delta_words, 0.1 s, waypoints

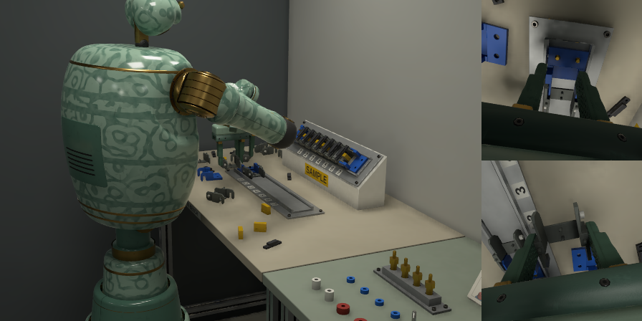R -34 640 2206, 0 100 1, -94 0 -35, 57. L 11 651 2335, -1 100 1, 96 1 28, 36. Base. Camera 727, 0 28 96, 100 0 0

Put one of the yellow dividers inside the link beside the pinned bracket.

R right 86 down 4 away 28 ccw 2 close 10 L left 50 away 90 cw 5 close 4 B500500500
